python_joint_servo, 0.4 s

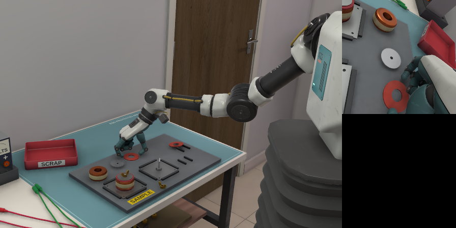R joints 30 25 56 48 -61 -46, 550 -405 23, 0 1 -100, 91 42 0, 36, tips 15 12 113, 15 81 113, 6 43 74, -10 41 66, -21 39 59. Torso joints 435. Base. Camera 370 887 719, 3 -93 -38, -100 -6 5
arm.servo_j([0.522, 0.445, 0.978, 0.834, -1.063, -0.805])
arm.gripper.move(0.036)
arm.move_thumb(0.015, 0.012, 0.113)
arm.move_index(0.015, 0.081, 0.113)
arm.move_middle(0.006, 0.043, 0.074)
arm.move_ring(-0.010, 0.041, 0.066)
arm.move_little(-0.021, 0.039, 0.059)
torso.move(0.435)
base.move(0.000, 0.000, 0.000)

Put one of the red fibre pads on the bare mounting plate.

arm.servo_j([0.542, 0.435, 0.911, 0.842, -1.030, -0.848])
arm.gripper.move(0.037)
arm.move_thumb(0.014, 0.011, 0.113)
arm.move_index(0.015, 0.083, 0.114)
arm.move_middle(0.006, 0.043, 0.075)
arm.move_little(-0.020, 0.039, 0.059)
